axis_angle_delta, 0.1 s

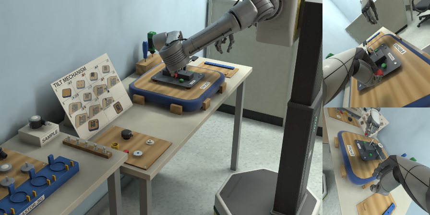R 404 -260 180, 0 1 -100, 76 65 1, 26, tips 15 29 134, 26 72 136, 7 72 135, -11 43 71. L 540 84 147, 0 0 -100, 0 100 0, 7, tips 16 -35 134, 17 -67 135, 7 -48 70, -11 -45 62. Base. Camera -458 1999 1116, 43 -77 -48, -87 -49 0

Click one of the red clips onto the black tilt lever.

right position: 0.0 0.0 0.0; gripper: 2.6; thumb: 0.0 -0.1 -0.1; index: 0.0 0.0 0.0; middle: 0.0 0.0 0.0; ring: 0.0 0.0 0.0
left position: 1.5 -5.1 1.1; rotation: -0.54 -0.83 0.09 0.4; gripper: 0.0; thumb: 0.1 -0.7 -0.2; index: 0.1 0.7 -0.2; middle: 0.0 0.0 0.0; ring: 0.0 0.0 0.0
base: 0.0 0.0 0.0
